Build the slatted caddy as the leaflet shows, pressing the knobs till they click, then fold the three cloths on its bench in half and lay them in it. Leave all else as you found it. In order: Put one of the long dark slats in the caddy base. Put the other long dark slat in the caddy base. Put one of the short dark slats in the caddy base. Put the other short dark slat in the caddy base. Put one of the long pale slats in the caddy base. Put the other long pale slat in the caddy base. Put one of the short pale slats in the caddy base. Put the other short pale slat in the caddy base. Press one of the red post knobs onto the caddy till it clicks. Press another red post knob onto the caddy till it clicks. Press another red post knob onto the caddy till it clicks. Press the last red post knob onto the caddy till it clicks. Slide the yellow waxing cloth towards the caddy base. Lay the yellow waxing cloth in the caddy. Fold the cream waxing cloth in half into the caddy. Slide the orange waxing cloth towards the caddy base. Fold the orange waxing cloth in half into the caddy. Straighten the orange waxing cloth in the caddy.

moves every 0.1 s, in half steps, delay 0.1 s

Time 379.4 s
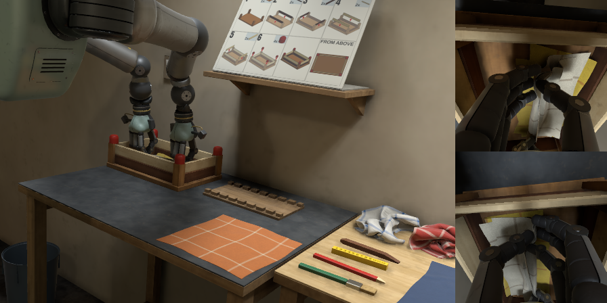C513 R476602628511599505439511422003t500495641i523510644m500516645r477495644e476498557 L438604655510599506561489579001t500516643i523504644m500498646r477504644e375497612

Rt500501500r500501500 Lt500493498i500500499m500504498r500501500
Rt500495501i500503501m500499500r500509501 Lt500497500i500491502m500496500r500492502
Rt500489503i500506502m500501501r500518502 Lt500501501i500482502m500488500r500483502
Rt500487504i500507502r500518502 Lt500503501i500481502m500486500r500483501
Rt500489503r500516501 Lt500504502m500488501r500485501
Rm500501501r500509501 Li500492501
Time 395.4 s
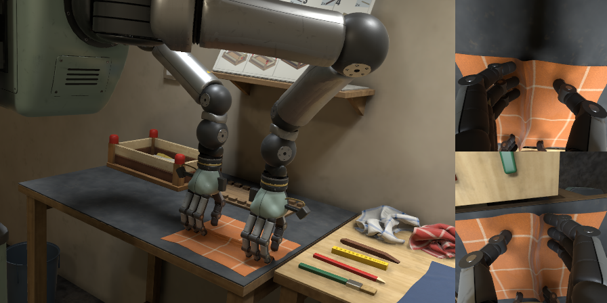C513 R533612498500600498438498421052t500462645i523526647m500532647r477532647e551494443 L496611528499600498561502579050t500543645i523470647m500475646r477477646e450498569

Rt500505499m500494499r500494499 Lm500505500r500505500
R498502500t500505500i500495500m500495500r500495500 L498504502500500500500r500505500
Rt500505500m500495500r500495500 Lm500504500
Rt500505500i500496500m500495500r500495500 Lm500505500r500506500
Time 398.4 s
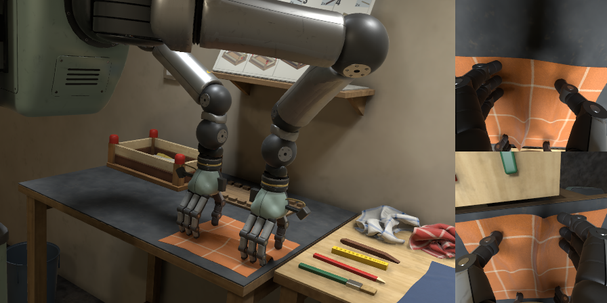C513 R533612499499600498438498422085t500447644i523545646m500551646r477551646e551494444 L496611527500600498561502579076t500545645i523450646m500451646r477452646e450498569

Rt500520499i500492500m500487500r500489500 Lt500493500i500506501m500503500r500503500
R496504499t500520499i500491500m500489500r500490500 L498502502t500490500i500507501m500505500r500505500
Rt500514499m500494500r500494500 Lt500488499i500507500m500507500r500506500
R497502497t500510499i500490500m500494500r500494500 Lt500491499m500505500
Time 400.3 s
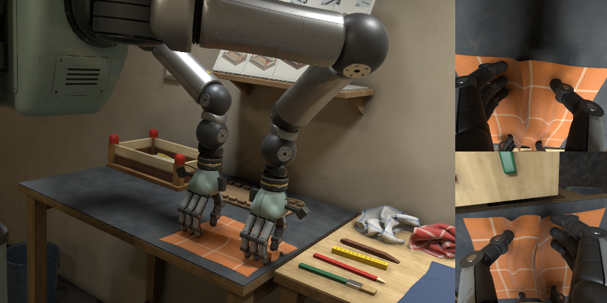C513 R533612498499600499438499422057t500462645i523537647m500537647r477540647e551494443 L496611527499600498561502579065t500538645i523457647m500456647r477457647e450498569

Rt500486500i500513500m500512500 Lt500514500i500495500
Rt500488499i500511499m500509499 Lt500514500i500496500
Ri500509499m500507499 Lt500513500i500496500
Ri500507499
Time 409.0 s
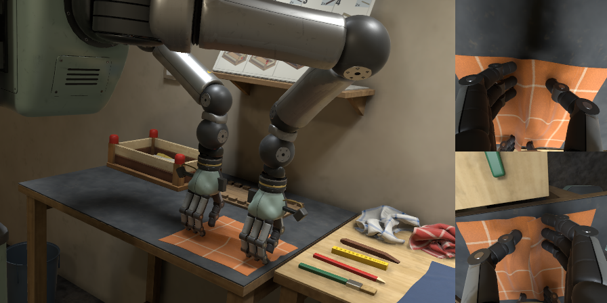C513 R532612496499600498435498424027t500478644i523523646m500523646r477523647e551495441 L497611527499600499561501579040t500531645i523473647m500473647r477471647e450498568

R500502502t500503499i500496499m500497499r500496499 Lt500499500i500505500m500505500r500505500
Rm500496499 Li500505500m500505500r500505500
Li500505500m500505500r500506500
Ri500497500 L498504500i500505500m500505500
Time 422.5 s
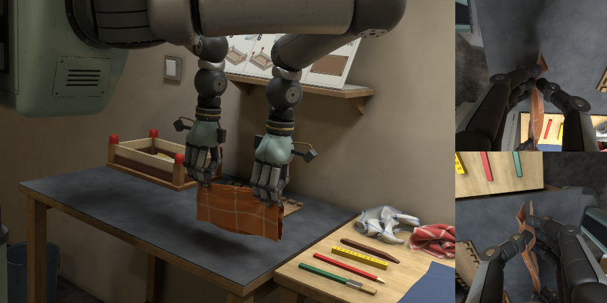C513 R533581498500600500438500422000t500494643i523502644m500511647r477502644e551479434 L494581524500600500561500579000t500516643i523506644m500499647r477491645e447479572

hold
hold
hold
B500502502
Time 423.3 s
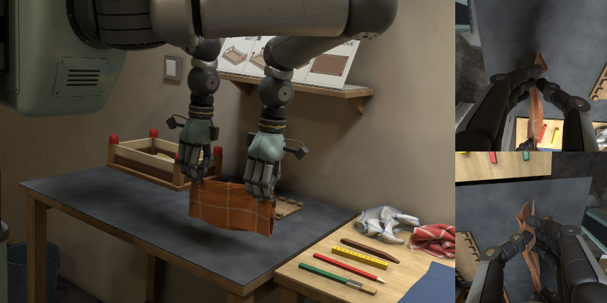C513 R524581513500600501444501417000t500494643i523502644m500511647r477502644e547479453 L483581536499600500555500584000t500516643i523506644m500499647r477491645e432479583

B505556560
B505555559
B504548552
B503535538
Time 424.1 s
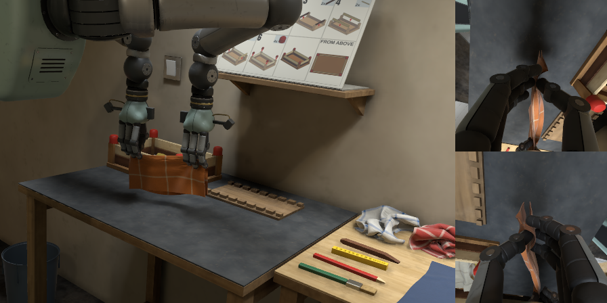C513 R489581558501600500463500407000t500494643i523502644m500511647r477502644e526479502 L444580572500600500536500593000t500516643i523506644m500499647r477491645e386479605

hold
L491498504
hold
hold
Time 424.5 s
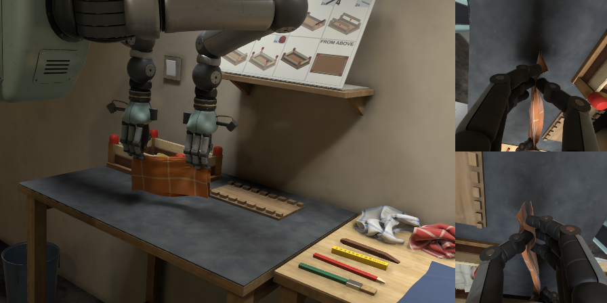C513 R490581558501600500463500407000t500494643i523502644m500511647r477502644e526479502 L445581572500600500536500593000t500516643i523506644m500499647r477491645e386479605

hold
hold
hold
hold
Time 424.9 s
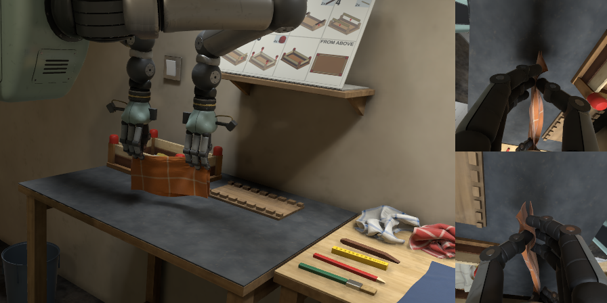C513 R490581558501600500463500407000t500494643i523502644m500511647r477502644e526479502 L445581572500600500536500593000t500516643i523506644m500499647r477491645e387479605

hold
hold
hold
hold
R491498504 L490498508
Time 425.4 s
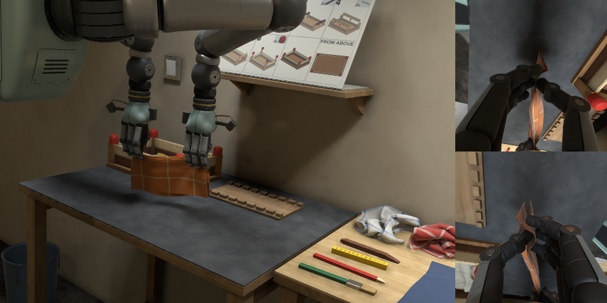C513 R490581558501600500463500407000t500494643i523502644m500511647r477502644e526479502 L445581572500600500536500593000t500516643i523506644m500499647r477491645e386479605

R479498512502502498500 L482498516502502498500
R468498522502506498500 L473498527502504498500
R466496525502506498500 L468498534502506498500
R465496527502506498500 L467498538505506497500
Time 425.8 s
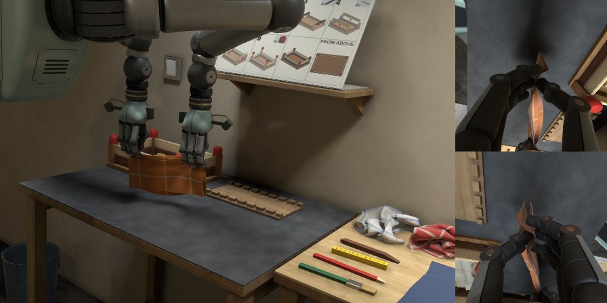C513 R487581561501600501461501408000t500494643i523502644m500511647r477502644e525479506 L442581575500600501537499593000t500516643i523506644m500499647r477491645e383479607

R465498527504506499500 L467498536505506497500
R466498525505506497500 L470498534502506498500
R466498525505506497500 L469498536504506499500
R465498527504504499500 L469498538504506499500
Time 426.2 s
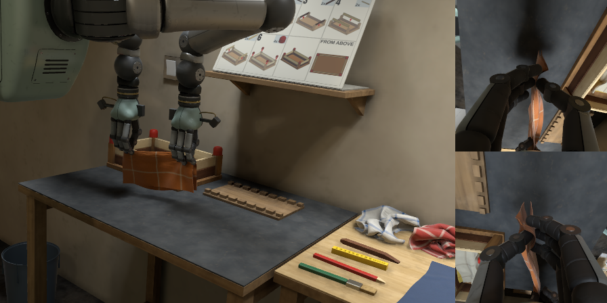C513 R480581567503600504457504410000t500494643i523502644m500511647r477502644e522479514 L436580584502600503541496591000t500516643i523506644m500499647r477491645e375477611

R465498529504504499500 L469498536502506498500
R465498529502506498500 L469498536504506499500
R465498527502506498500e472496543 L469498538504506499500
R467498527504506499500 L471498537505506497500
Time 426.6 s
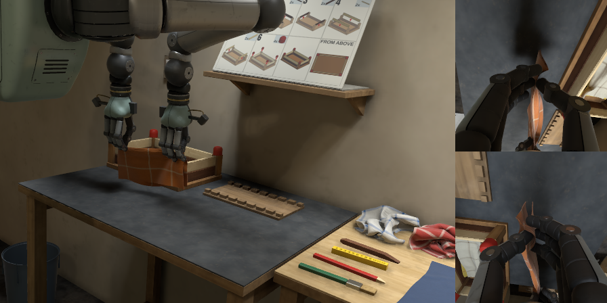C513 R471581574504600506453507412000t500494643i523502644m500511647r477502644e516479524 L429580594503600507546492588000t500516643i523506644m500499647r477491645e364476615

R465498529505506497500 L471498538505506497500
R463500528505506497500 L468500540502506498500e461492508
R462498532504506499500 L466500541502506498500
R459498534504508499500 L466498541505506497500
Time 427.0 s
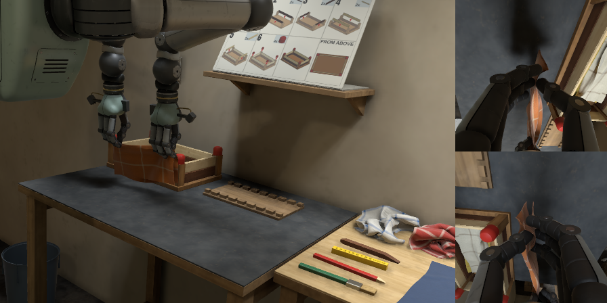C513 R465581580506599509450511414000t500494643i523502644m500511647r477502644e511479531 L423580601505599509549490586000t500516643i523506644m500499647r477491645e358475616

R460498532505508497500 L466498541505506497500
R464500531505506497500 L468500542505506497500
R466500531505506497500e459490538 L472500541505508497500
R473500527505506497500e460474532 L479500536504508499500
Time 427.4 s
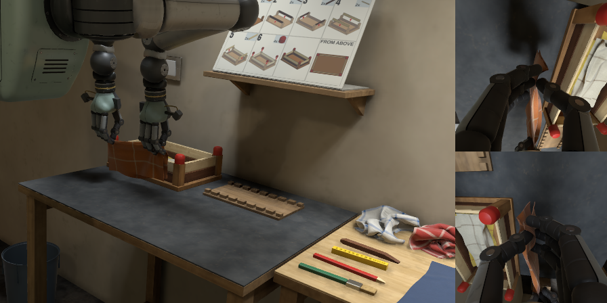C513 R456581589509599512445514418000t500494643i523502644m500511647r477502644e501479541 L415581613508599512554485583000t500516643i523506644m500499647r477491645e345474618

R480498524504506499500 L486500536504506499500
R488500524504506499500 L494500534503504497500
R495500521505504497500 L503500531505504497500
R506500526505504497500 L509502533505504497500
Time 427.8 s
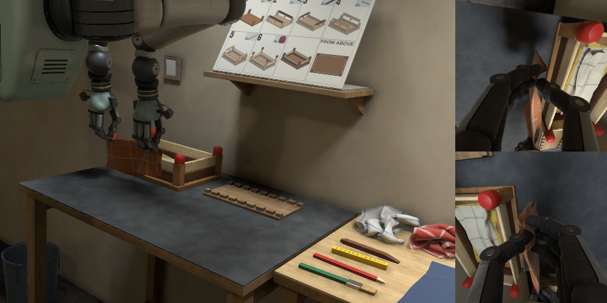C513 R452581595511598514442518421000t500494643i523502644m500511647r477502644e496477545 L413581621511598514557482580000t500516643i523506644m500499647r477491645e341474618

R513502532503502497500 L515502534505502497500
R517502535503502497500 L519502535505500497500
R519502533505502497500 L521502534505502497500e518504500
R522502530 L522502530e518504500
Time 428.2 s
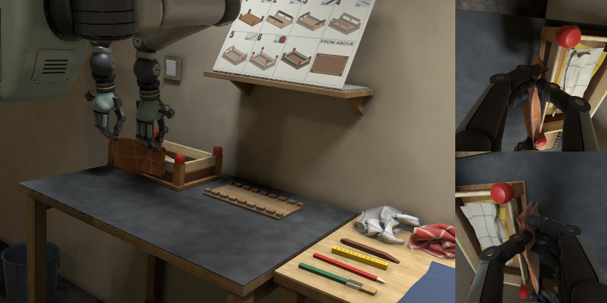C513 R455582602514598516441521422000t500494643i523502644m500511647r477502644e494478547 L416582628513598517558479579000t500516643i523506644m500499647r477491645e342475618

R523502526 L522502528e525504499
R523504526 L521502525
R523504526 L521502523
R521504523e500516502 L521504523
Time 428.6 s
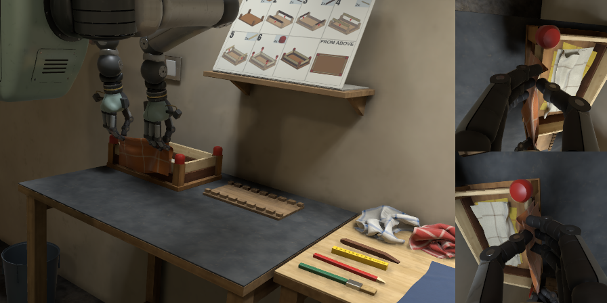C513 R460583609514597517441522423000t500494643i523502644m500511647r477502644e493479547 L421583635513598518559478578000t500516643i523506644m500499647r477491645e346476618

R520504521 L520506521
R518506519 L518506520
R516508520 L516506520
R516508520 L516508518
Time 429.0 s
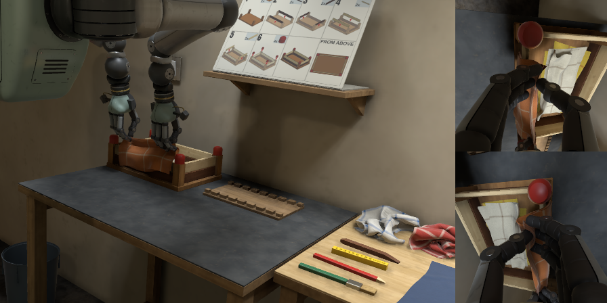C513 R465585614514597517441522423000t500494643i523502644m500511647r477502644e493482548 L426585641514597518559478578000t500516643i523506644m500499647r477491645e352478618

R514508518 L514510518
R513510515 L512510517
R513512515 L513510515
R513512515 L513510515
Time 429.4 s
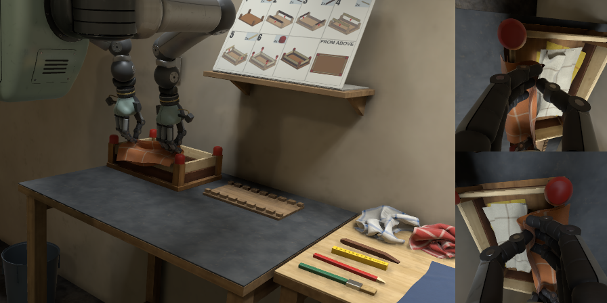C513 R468587619515597517441522423000t500494643i523502644m500511647r477502644e491484550 L429587645513598518559478578000t500516643i523506644m500499647r477491645e356481617

R511512513 L511510513
R510510510 L510512510
R508510508 L508510510
R505508505 L505506505
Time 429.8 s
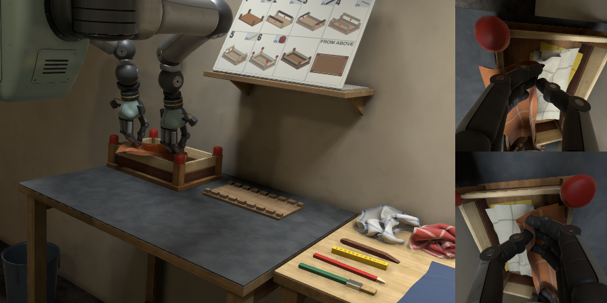C513 R470590622515597517441523423000t500494643i523502644m500511647r477502644e490486550 L431590648513598518559478578000t500516643i523506644m500499647r477491645e358483617

R503504503 L503504503
R502502500
hold
hold
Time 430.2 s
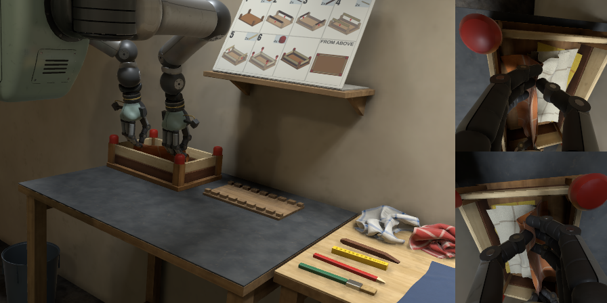C513 R471591623515597517441523423000t500494643i523502644m500511647r477502644e489487551 L432591650514597518559478578000t500516643i523506644m500499647r477491645e360484617

hold
R502498502 L502500502502500498500
R505500507502500498500 L506502508
R508504510 L510504510502500498500
R511506513504500499500 L511506513503500497500
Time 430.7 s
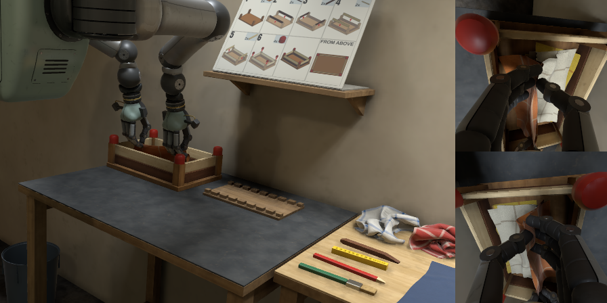C513 R472592624515597518441523423000t500494643i523502644m500511647r477502644e489487551 L433592651514597519558477578000t500516643i523506644m500499647r477491645e360484617

R513506513505500497500 L511506515505500497500
R512508511505500497500 L511506513
R509510512 L511508513504500499500
R512512511504500499500 L510510510504500499500
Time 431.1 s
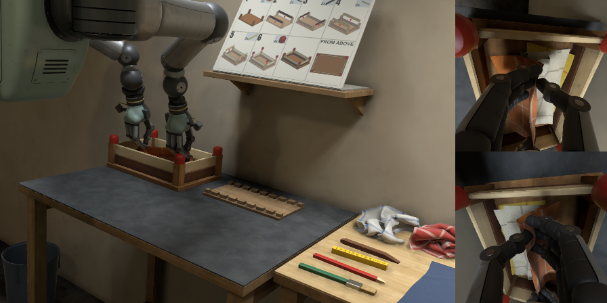C513 R475594628517596521441527424000t500494643i523502644m500511647r477502644e487490552 L436594655516596521558474577000t500516643i523506644m500499647r477491645e363487616

R510512510504500499500 L508510510504500499500
R510512510504500499500 L509510512505500497500
R510512510505500497500 L509510512505500497500
R510514510505500497500 L508512510504500499500
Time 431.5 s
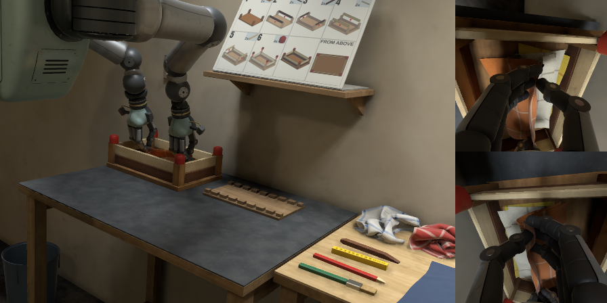C513 R477597631518596524442529424000t500494643i523502644m500511647r477502644e487492552 L439597658517595524558470576000t500516643i523506644m500499647r477491645e366490615

R508512510504500499500 L508512508504500499500
R508510508 L508510508
R505508505502500498500 L505506505502500498500
R503506503 L502504502502500498500
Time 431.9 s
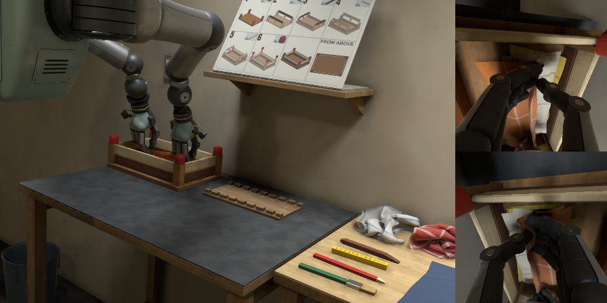C513 R479600634518595526442532425000t500494643i523502644m500511647r477502644e486494553 L440599660518595526558468575000t500516643i523506644m500499647r477491645e368492615

hold
hold
hold
hold
